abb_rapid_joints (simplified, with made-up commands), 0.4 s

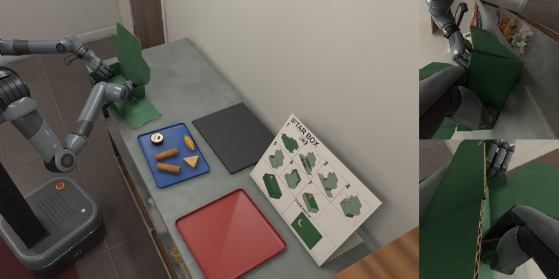R joints -1 28 -14 120 36 -55 -43, 554 -187 19, 49 -8 -87, 48 86 19, 6, tips 13 36 121, 24 57 123, 6 60 123, -14 63 122. L joints 27 47 -42 111 73 -41 -70, 569 50 28, 58 -23 -78, 21 97 -13, 5, tips 17 -42 121, 25 -64 125, 6 -65 125, -14 -66 121. Torso joints 633. Base. Camera -158 -1345 1128, 50 47 -73, 69 -73 0
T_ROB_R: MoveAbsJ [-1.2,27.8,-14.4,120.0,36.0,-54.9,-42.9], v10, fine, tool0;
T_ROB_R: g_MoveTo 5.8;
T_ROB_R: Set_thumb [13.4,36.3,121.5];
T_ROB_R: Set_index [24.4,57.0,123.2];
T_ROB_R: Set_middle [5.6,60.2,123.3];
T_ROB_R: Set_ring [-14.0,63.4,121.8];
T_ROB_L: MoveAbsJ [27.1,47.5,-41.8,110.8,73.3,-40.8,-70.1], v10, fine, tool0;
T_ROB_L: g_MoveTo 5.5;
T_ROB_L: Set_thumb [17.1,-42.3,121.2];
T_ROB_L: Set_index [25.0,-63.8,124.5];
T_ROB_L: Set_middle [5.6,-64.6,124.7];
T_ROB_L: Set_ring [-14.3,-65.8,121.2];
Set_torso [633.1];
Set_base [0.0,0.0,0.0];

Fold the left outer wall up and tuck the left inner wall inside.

T_ROB_R: MoveAbsJ [-1.6,28.2,-14.6,119.7,36.3,-55.8,-42.9], v30, fine, tool0;
T_ROB_R: g_MoveTo 23.4;
T_ROB_R: Set_thumb [15.4,22.3,123.5];
T_ROB_R: Set_index [25.4,65.5,123.9];
T_ROB_R: Set_middle [5.6,71.2,124.3];
T_ROB_R: Set_ring [-15.0,72.4,120.8];
T_ROB_L: MoveAbsJ [31.8,46.6,-43.3,110.3,69.6,-48.9,-58.7], v50, fine, tool0;
T_ROB_L: g_MoveTo 12.0;
T_ROB_L: Set_thumb [17.1,-38.2,121.4];
T_ROB_L: Set_index [25.2,-67.4,124.6];
T_ROB_L: Set_middle [5.6,-67.3,124.8];
T_ROB_L: Set_ring [-14.4,-70.0,121.3];
Set_torso [632.2];
